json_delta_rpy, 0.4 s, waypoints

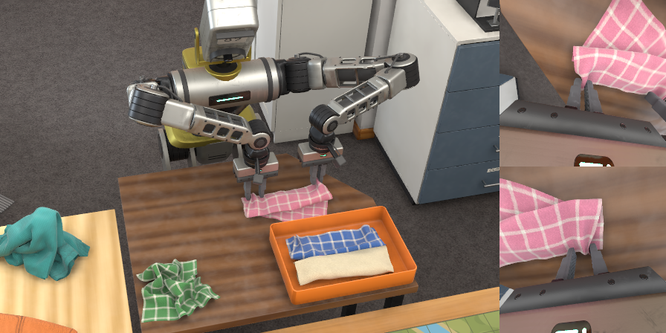R 320 15 815, 0 0 -100, 1 -100 0, 27. L 327 189 834, -1 -1 -100, -1 -100 1, 9. Base. Camera 1632 -407 2164, -71 22 -67, 28 96 2

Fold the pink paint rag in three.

{"right": {"position": {"x": 0.2, "y": -0.7, "z": 3.0}, "rotation": {"roll": 0.1, "pitch": -0.2, "yaw": -0.3}}, "left": {"position": {"x": 0.3, "y": 0.1, "z": 0.2}, "grip": 0.07}, "base": {"forward": -0.1, "left": 0.0, "turn_left": 0.0}}
